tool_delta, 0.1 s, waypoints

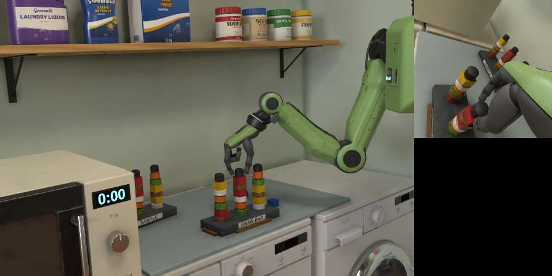R 80 329 1341, 0 100 0, -100 0 -5, 17, tips 12 24 125, 18 68 126, 7 45 69, -10 42 61. Base. Camera 508, -1 17 99, 100 5 0

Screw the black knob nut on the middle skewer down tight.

R500500500500500500496t489504500i511496500m500500500r500500500 B500500500
